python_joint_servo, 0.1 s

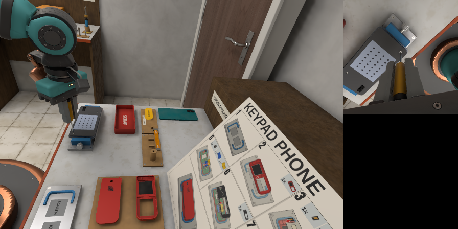R joints -21 -22 130 0 72 -135, 393 126 99, -1 0 -100, -41 -91 0, 14. Camera 628 -303 450, 8 82 -57, 99 1 15
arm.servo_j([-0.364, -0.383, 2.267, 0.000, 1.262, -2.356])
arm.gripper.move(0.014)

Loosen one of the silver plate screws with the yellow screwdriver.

arm.servo_j([-0.360, -0.386, 2.268, 0.006, 1.255, -1.725])
arm.gripper.move(0.000)
